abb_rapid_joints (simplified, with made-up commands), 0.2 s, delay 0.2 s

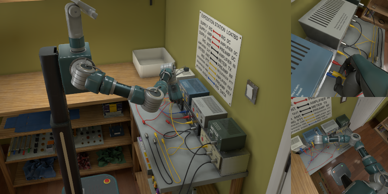R joints 69 21 -77 86 50 -101 159, 604 -21 127, 30 36 -88, -2 -92 -38, 1, tips 18 35 106, 18 57 108, 6 46 62, -10 44 55, -22 42 50. Torso joints 732. Base. Camera 72 -1411 1031, 19 84 -51, 97 -23 -1
MoveAbsJ [69.0,20.6,-76.5,86.1,50.3,-101.4,159.5], v10, fine, tool0;
g_MoveTo 0.8;
Set_thumb [18.0,35.5,106.1];
Set_index [18.4,56.8,108.3];
Set_middle [6.5,45.7,62.5];
Set_ring [-10.0,43.9,55.0];
Set_little [-22.5,42.1,50.1];
Set_torso [732.1];
Set_base [0.0,0.0,0.0];

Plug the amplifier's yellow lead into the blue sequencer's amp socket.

MoveAbsJ [69.2,20.1,-76.3,84.2,50.2,-101.0,158.7], v40, fine, tool0;
g_MoveTo 0.0;
Set_thumb [19.7,46.0,100.8];
Set_index [20.8,46.6,102.8];
Set_middle [6.5,45.7,62.6];
Set_ring [-10.2,43.3,55.7];
Set_little [-22.2,42.1,50.0];
Set_base [0.2,0.0,0.0];
